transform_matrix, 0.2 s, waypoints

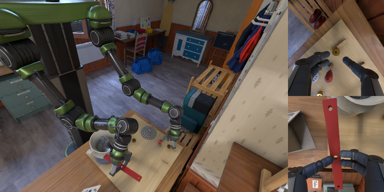R 627 -134 966, 7 1 -100, -15 99 0, 14, tips 0 -15 127, 12 16 130, -12 16 130. L 719 208 873, -5 5 -100, 70 -71 -7, 32, tips 0 26 145, 12 -24 146, -12 -24 146. Base. Camera 868 -329 1654, -47 63 -62, 77 64 7
right matrix: -0.986 -0.152 0.073 0.627 -0.151 0.988 0.011 -0.134 -0.074 0.000 -0.997 0.966; gripper: 0.014; thumb: 0.000 -0.015 0.127; index: 0.012 0.016 0.130; middle: -0.012 0.016 0.130
left matrix: 0.708 0.704 -0.054 0.719 0.706 -0.707 0.048 0.208 -0.005 -0.072 -0.997 0.873; gripper: 0.032; thumb: 0.000 0.026 0.145; index: 0.012 -0.024 0.146; middle: -0.012 -0.024 0.146
base: 0.000 0.000 0.000

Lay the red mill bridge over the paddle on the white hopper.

right matrix: -0.911 -0.406 0.078 0.589 -0.406 0.914 0.017 -0.125 -0.078 -0.016 -0.997 1.016; gripper: 0.000; thumb: 0.000 -0.001 0.119; index: 0.012 0.005 0.124; middle: -0.012 0.005 0.124
left matrix: 0.708 0.704 -0.055 0.719 0.707 -0.706 0.049 0.208 -0.004 -0.073 -0.997 0.873; thumb: 0.000 0.025 0.145; middle: -0.012 -0.024 0.147
